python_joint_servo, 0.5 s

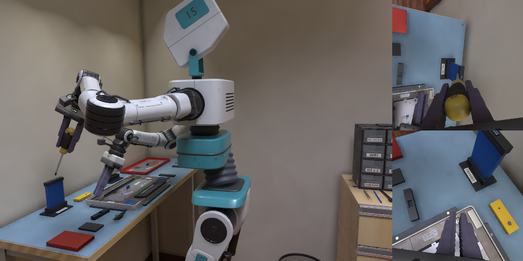R joints 49 -6 -70 85 -146 77 22, 443 195 50, 29 41 -86, 81 -58 0, 8. L joints 78 77 -58 126 -100 85 149, 462 322 267, 50 -5 -87, 85 22 48, 33. Torso joints 380. Base. Camera -278 1112 449, 30 -94 -14, -95 -30 -2
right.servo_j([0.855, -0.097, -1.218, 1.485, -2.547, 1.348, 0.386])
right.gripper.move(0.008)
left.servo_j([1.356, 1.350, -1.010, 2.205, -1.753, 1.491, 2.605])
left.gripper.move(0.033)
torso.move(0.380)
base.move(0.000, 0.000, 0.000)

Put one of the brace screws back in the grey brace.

right.servo_j([0.853, -0.093, -1.226, 1.479, -2.544, 1.335, 0.387])
right.gripper.move(0.000)
left.servo_j([1.357, 1.351, -1.009, 2.205, -1.752, 1.492, 2.606])
left.gripper.move(0.023)
